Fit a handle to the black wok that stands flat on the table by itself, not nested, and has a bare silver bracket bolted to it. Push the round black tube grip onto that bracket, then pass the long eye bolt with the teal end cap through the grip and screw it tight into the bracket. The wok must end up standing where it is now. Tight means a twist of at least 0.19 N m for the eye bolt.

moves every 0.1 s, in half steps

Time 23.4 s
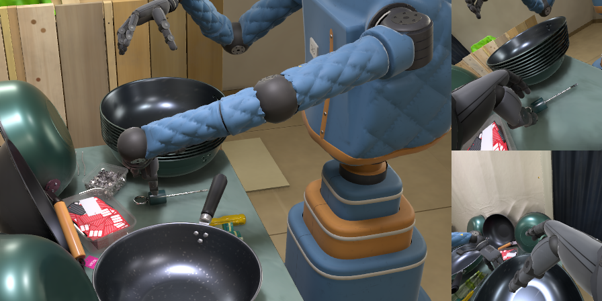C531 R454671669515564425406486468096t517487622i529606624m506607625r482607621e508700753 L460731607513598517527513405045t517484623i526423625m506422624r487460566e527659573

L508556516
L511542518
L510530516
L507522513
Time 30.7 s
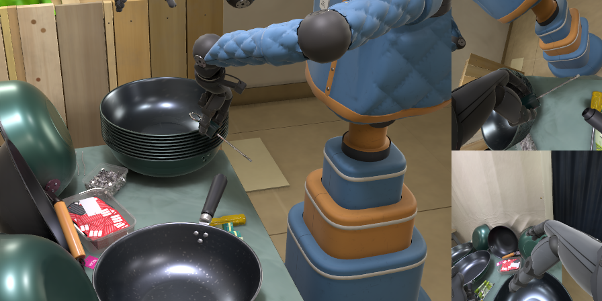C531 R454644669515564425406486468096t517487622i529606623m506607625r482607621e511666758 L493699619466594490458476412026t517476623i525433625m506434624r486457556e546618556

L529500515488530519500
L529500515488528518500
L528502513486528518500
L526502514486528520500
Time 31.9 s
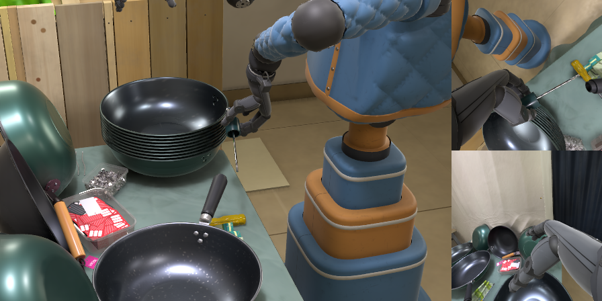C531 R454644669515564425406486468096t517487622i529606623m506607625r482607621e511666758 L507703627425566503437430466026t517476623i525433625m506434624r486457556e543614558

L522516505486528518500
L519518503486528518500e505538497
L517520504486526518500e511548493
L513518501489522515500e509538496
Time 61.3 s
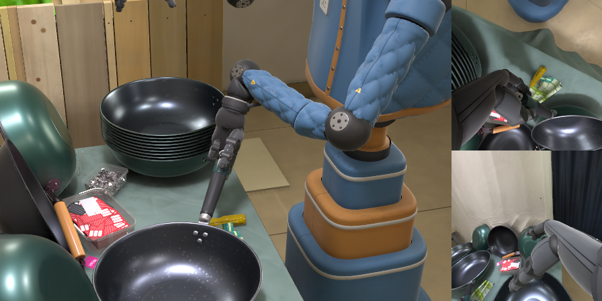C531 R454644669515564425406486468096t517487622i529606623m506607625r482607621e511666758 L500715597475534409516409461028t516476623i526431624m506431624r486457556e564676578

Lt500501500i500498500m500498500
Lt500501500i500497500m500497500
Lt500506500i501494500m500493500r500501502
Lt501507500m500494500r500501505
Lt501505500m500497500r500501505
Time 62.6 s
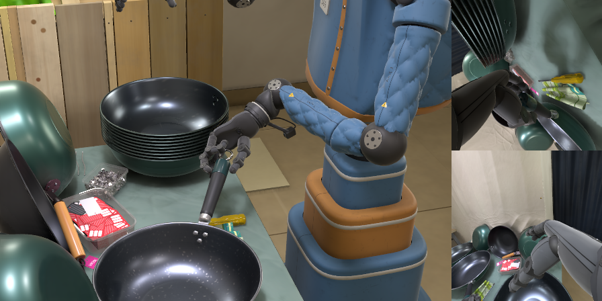C531 R454644669515564425406486468096t517487622i529606623m506607625r482607621e511666758 L500715597477535409584461463041t517482623i526425625m506424624r487460567e584684576

L502498501526464601500e537528538
L500498502526464601500
L500498502525464599500
L502498501525464599500e481520571
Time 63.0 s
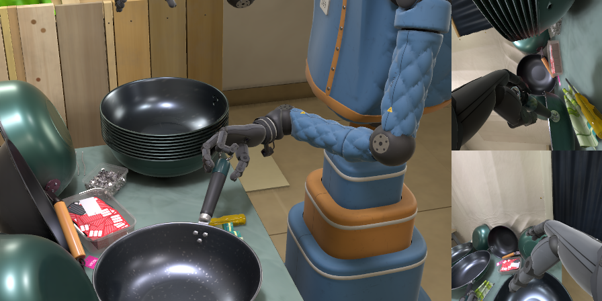C531 R454644669515564425406486468096t517487622i529606623m506607625r482607621e511666758 L500715597476535409589545494041t517482623i526425625m506424624r487460567e589690587

L502498501525462599500
L500496502523466589500
L502496501511482553500
L502496500502494518500
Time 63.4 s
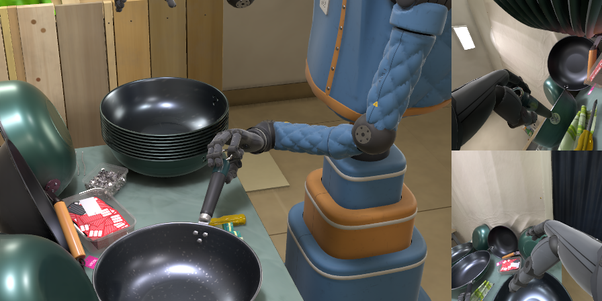C531 R454644669515564425406486468096t517487622i529606624m506607625r482607621e511666758 L500715598475534409546587520041t517482623i526425625m506424624r487460567e583692601

hold
L502498500
Lt500497500i500503500m500503500
Lt500492500i499509500m500509500
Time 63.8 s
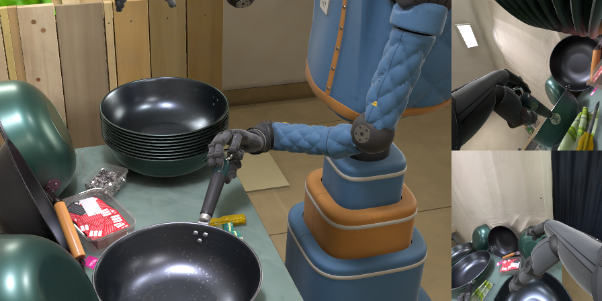C531 R454644669515564425406486468096t517487622i529606623m506607625r482607621e511666758 L500715597476534409544587520040t517482623i526425625m506425624r487460567e582692602

Lt500489500i499512500m500512500
Lt500498500i500502500m500501500
Lt501492498i500503498m500501498r500500499
Lt503477492i499510496m500508495r500500497
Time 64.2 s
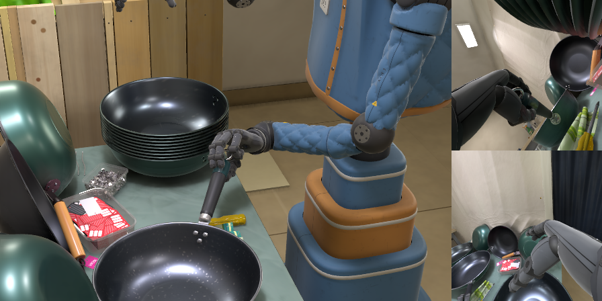C531 R454644669515564425406486469096t517487622i529606623m506607625r482607621e511666758 L500715598476534409544587520029t517476623i526430625m506431624r487460567e582692602

Lt504464485i499519494m500516493
Lr500500497
L502498500498504490500t505465486i498522494m500517494r500500497
L502498500488518453500t504472490i498519495m500514495r500500497
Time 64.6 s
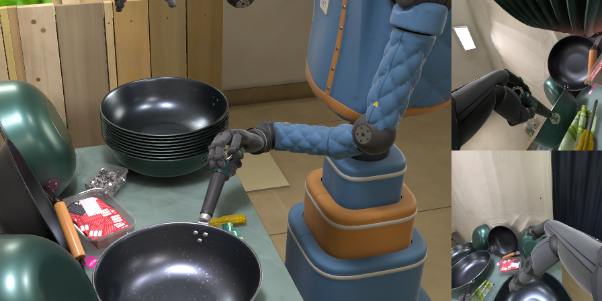C531 R454644669515564425406486468096t517487622i529606623m506607625r482607621e511666758 L500715598476534409552584517025t516473623i526430624m506433623r487460562e583692601

L501498498479530419500t503476492i499516496m500512496r500500497e535492425
L504498499476536405500t504474491i499517496r500500497
L502498500475538401500t504470489i498519495m500514495e518480425
L502500500473538402500t505466486i498521494m500516494r500499497
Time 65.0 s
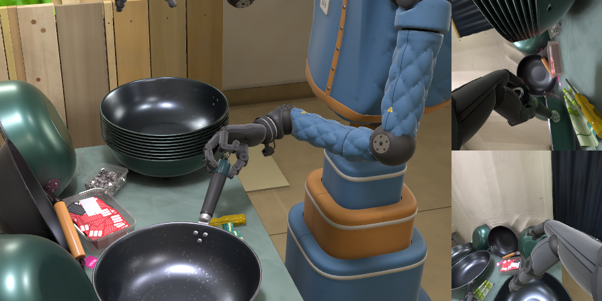C531 R454644669515564425406486468096t517487622i529606623m506607625r482607621e511666758 L500715598476535409595527485025t516473623i526431625m506433624r487460559e590689585

L501498498473538402500t505464484i498522492m500517493
L501498498473536402500m500516493e465474459
L501498498473536402500i498521493r500499499
L502500500473536402500
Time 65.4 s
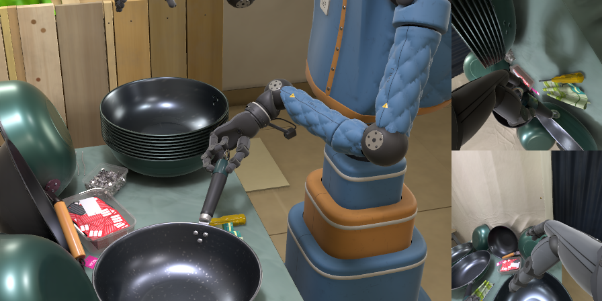C531 R454644669515564425406486469096t517487622i529606623m506607625r482607621e511666758 L500715597475534409579452461024t516473623i526431625m506434624r487458557e583684576

L502500500475536401500
L501498498475536401500
L501496498477532411500
L502498500486518446500
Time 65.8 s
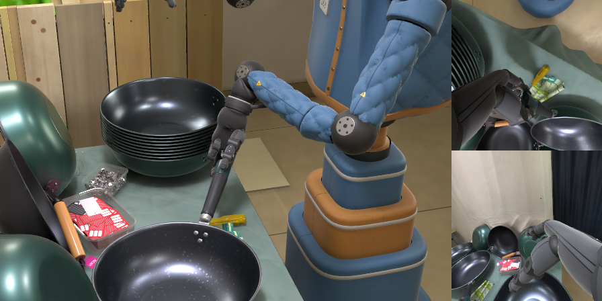C531 R454644669515564425406486468096t517487622i529606623m506607625r482607621e511666758 L500715598474534410524412460024t516473623i526431625m506434624r487458556e568678578

hold
L502498500500500498500
Lt504471489i499517495m500512495r500499499
L502498500t504475491i499515495m500510496
Lt502484496i499509498m500506498
Lt500497500i500502500m500501500r500501501
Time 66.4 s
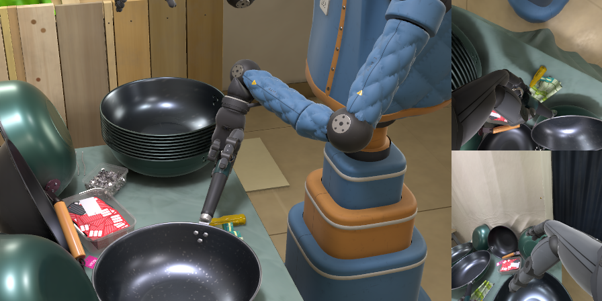C531 R454644669515564425406486469096t517487622i529606623m506607625r482607621e511666758 L500715597475534409516409461025t516474623i526431624m506434624r486457556e566678579

Lt500501500i500499500m500499500
Li500498500m500498500
Lt500500499i500497500m500498500
Lt500500499i500497500m500497500
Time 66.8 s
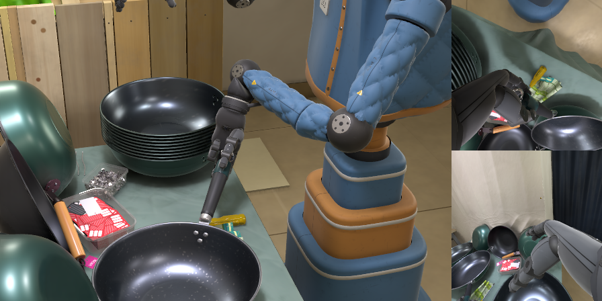C531 R454644669515564425406486469096t517487622i529606623m506607625r482607621e511666758 L500715597475534409516409461031t516477623i526429625m506432624r487458557e566678579

Lt501506500i501494500m500494500r500501503
Li500496500r500501505
Li500498500m500496501r500501505
Lt500501501r500501506
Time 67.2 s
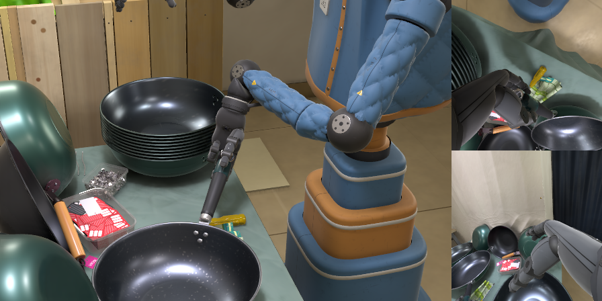C531 R454644669515564425406486468096t517487622i529606623m506607625r482607621e511666758 L500715598475534409516409461040t517482623i526424625m506426624r487459560e566678579

L502498500504494516500m500499500r500501505
L502498500514478554500t500499500e541510481
L502498500522468585500r500500502
L504498499525464597500
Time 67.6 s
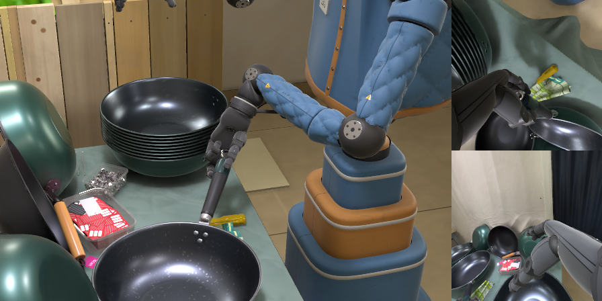C531 R454644669515564425406486468096t517487622i529606623m506607625r482607621e511666758 L500715597476534409552426458041t517482624i526425625m506425624r487460566e574680576

L502498500527464600500
L500496500526464601500
L502496500525464599500e548526527
L502498501525464599500
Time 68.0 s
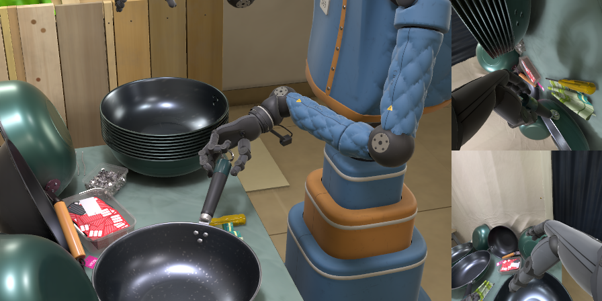C531 R454644669515564425406486468096t517487622i529606623m506607625r482607621e511666758 L500715597476535409596493472041t517482623i526425625m506425624r487460566e588686579

L502498501525464599500e513524552
L502498501525464599500
L500498502524464601500
L500498502525462599500e460514585
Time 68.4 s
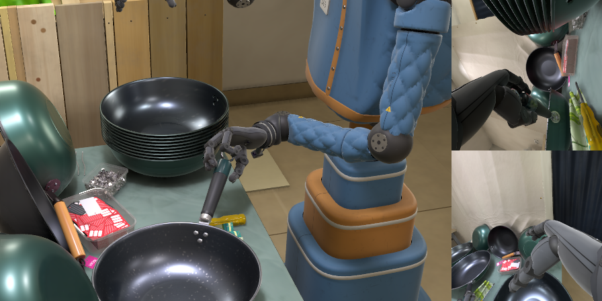C531 R454644669515564425406486468096t517487622i529606623m506607625r482607621e511666758 L500715597476534409576565504041t517482623i526425625m506425624r487460566e589691593

L503498503521470583500
L502496501511484545500
hold
hold
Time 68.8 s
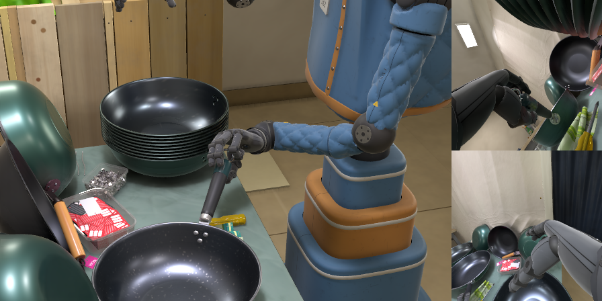C531 R454644669515564425406486468096t517487622i529606623m506607625r482607621e511666758 L500715598475534409545587521041t517482623i526425625m506425624r487460566e583692602

L502498500500500500500
hold
hold
Lt500496500i500505500m500504500
Lt500490500i499510500m500509500
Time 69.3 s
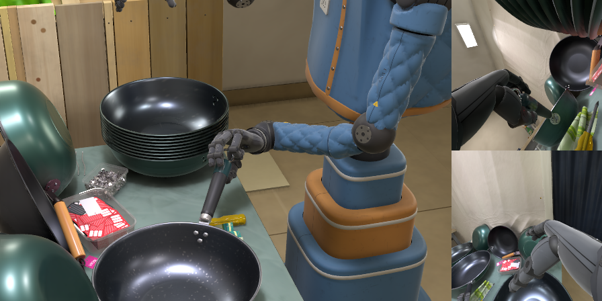C531 R454644669515564425406486469096t517487622i529606623m506607625r482607621e511666758 L500715598475534409545587521040t517481623i526425625m506426624r487460566e583692602

Lt500489500i499512500m500511500
Lt500498500i500502500m500501500
Lt501486497i500506498m500505498r500500499
Lt503471489i499513495m500512494r500500497
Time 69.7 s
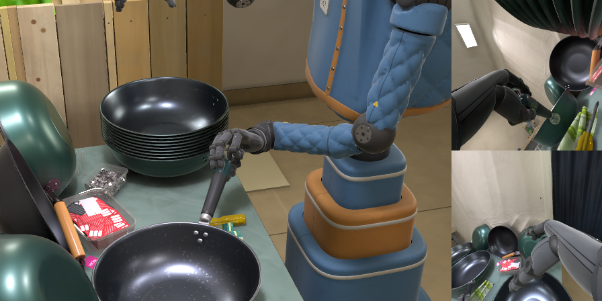C531 R454644669515564425406486469096t517487622i529606623m506607625r482607621e511666758 L500715598475534409545587521027t517475623i525432625m506432624r487460566e583692602

Lt505462483i498519493m500517492
Lt505464485r500500497
L501498498496506484500t505463484i498521493m500519492r500500497
L501498498486520446500
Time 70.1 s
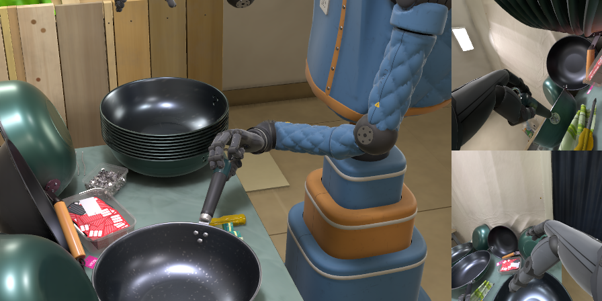C531 R454644669515564425406486468096t517487622i529606623m506607625r482607621e511666758 L500715598476535409555582517024t517473623i525432624m506432624r487460562e584692601

L501498498478532415500r500500497
L501498498473538404500r500500497e529484420
L502498500473538402500
L502498500473538402500m500518493r500499498e499478438
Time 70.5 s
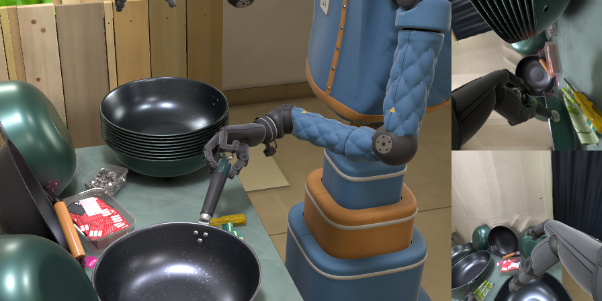C531 R454644669515564425406486469096t517487622i529606623m506607625r482607621e511666758 L501715597476534409596523484024t517473623i525432624m506433624r487460559e591689585

L500498498473538404500
L500498498475538403500
L502498500475536401500r500499499e444474473
L502498500473536400500
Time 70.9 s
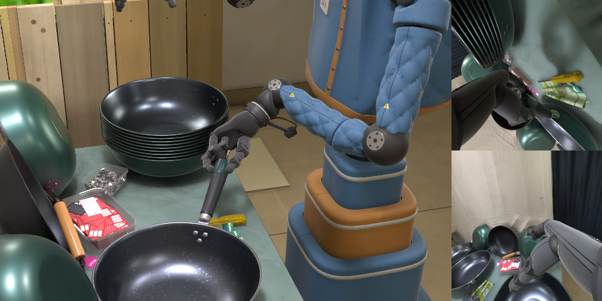C531 R454644669515564425406486468096t517487622i529606623m506607625r482607621e511666758 L500715597475534409577449460024t517473623i525432624m506432624r487458557e584684577

L502498500474538399500
L502500500475536401500
L502498500479530417500
L502498500488516453500
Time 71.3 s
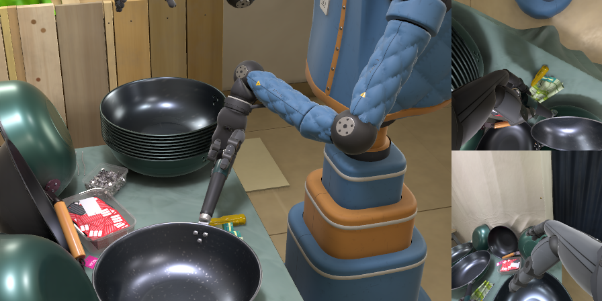C531 R454644669515564425406486468096t517487622i529606623m506607625r482607621e511666758 L500715598474534409518410461024t517473623i525432624m506433624r487458557e568679579

L502498500
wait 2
Lt503475491i499514496m500512495r500499499
Lt501494499i500503499m500503499r500499500
Lt500501500i500499500m500499500r500501500
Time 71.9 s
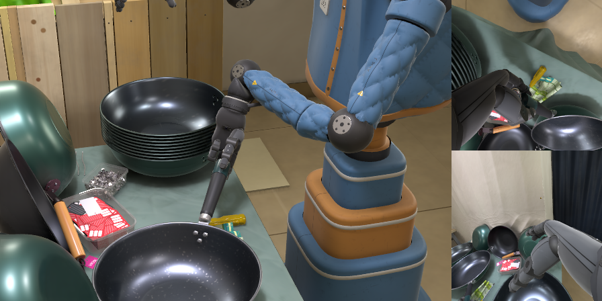C531 R454644669515564425406486469096t517487622i529606623m506607625r482607621e511666758 L500715598475534409516409462026t517474623i525432624m506432624r486457557e566678579

Lt500501500i500498500m500498500r500501501
Lt500501500i500498500m500498500
Lt500501500i500497500m500497500
Lt500506500i501493500m500493500r500500502
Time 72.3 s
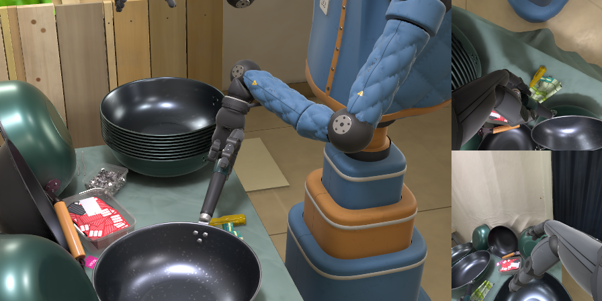C531 R454644669515564425406486468096t517487622i529606623m506607625r482607621e511666758 L500715598475534409516409462032t516478623i526429624m506429624r487458558e566678579

Lt500507500i500495500m500495500r500501505
Lt500505500r500501505
Lt500501500r500501506
L502498500503494512500r500500505
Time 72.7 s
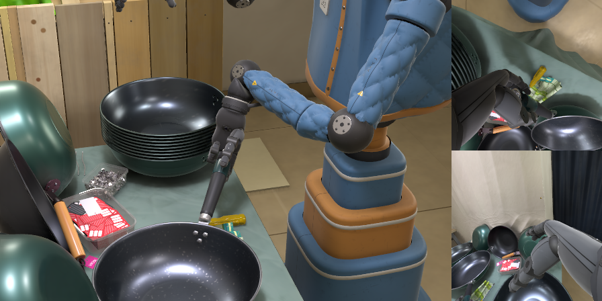C531 R454644669515564425406486468096t517487622i529606623m506607625r482607621e511666758 L500715597475534409517409461042t516483623i526425624m506425624r487460564e566678579

L502498500515480550500
L502498500524468585500r500500502
L504498499525464597500
L502498500525464599500
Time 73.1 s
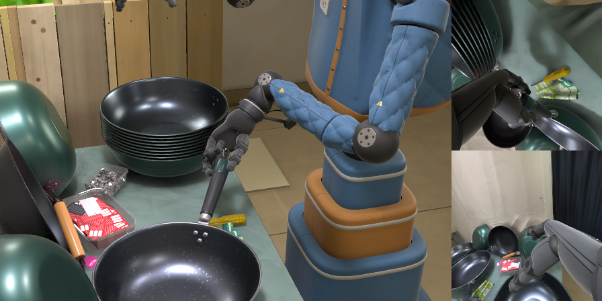C531 R454644669515564425406485468096t517487622i529606623m506607625r482607621e511666758 L500715597476534409574445460041t517482623i526425624m506425624r487460567e579683577

L502498501525464599500e565522510
L502498501526464601500
L500498502526464601500
L500498502525464599500e515524550
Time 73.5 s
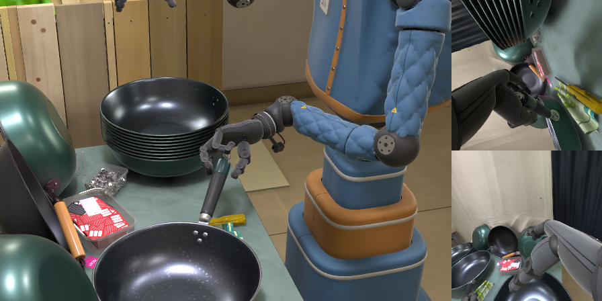C531 R454644669515564425406486468096t517487622i529606623m506607625r482607621e511666758 L500715597476535409596520483041t517482623i526425624m506425624r487460567e591688582

L502498501525464599500
L502498501525464599500
L502498501525462599500e460512580
L500496502522468587500
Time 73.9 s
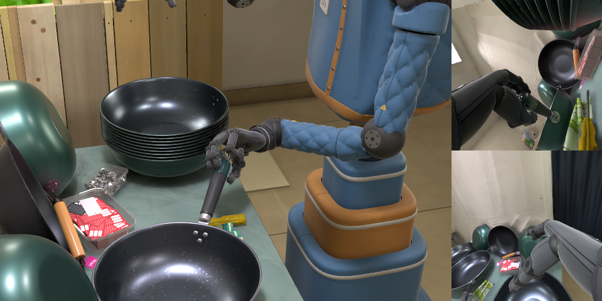C531 R454644669515564425406486468096t517487622i529606623m506607625r482607621e511666758 L500715597476535409557581516041t517482623i526425624m506425624r487460567e587692597

L500496502510484549500
L502498500503494514500
hold
hold
